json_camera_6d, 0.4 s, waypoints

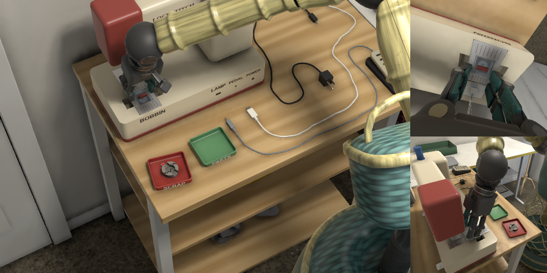R -159 -123 1636, -15 31 94, -88 39 -27, 42. Camera 1351, -1 -59 -81
{"arm": {"position": [-0.159, -0.123, 1.636], "rotation": [0.455, 0.864, -0.213, -0.877, 0.394, -0.274], "gripper": 0.042}}

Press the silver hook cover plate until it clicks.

{"arm": {"position": [-0.158, -0.112, 1.651], "rotation": [0.458, 0.861, -0.221, -0.876, 0.395, -0.276], "gripper": 0.042}}
